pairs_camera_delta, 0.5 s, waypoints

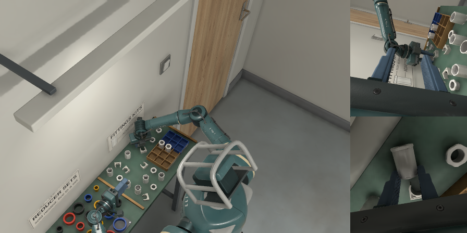R -192 152 2083, -10 47 88, 94 -23 24, 29. L -231 310 1765, 56 -62 55, -8 62 78, 44. Base. Camera 1764, 8 -61 -78

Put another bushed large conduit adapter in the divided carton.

R: position x=+3 y=-20 z=-33 rotation rx=+0.1 ry=+0.0 rz=+0.0 grip=-5 | L: position x=+0 y=+0 z=+0 | base forward=+0 left=+0 turn_left=+0.0
